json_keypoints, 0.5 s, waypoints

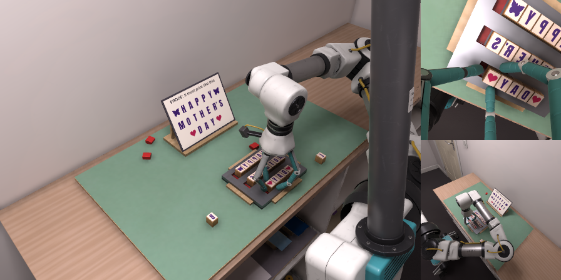R 385 -121 39, 3 -2 -100, -2 -100 2, 31, tips 0 -19 198, 20 10 199, -21 11 199. Base. Camera 17 447 780, 54 -52 -66, -69 -72 0
{"arm": {"points": [381.3, -118.4, 159.0, 385.0, -95.9, 38.5, 384.2, -146.7, 39.7], "thumb": [0.0, -19.3, 198.1], "index": [19.8, 10.1, 199.2], "middle": [-21.1, 11.1, 199.2]}, "base": [0.0, 0.0, 0.000]}

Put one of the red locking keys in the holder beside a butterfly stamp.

{"arm": {"points": [381.7, -118.9, 165.0, 385.3, -92.5, 44.4, 384.4, -151.0, 45.8], "thumb": [0.0, -25.8, 199.0], "index": [22.1, 12.0, 199.1], "middle": [-23.1, 12.7, 199.2]}, "base": [0.0, -0.5, 0.000]}
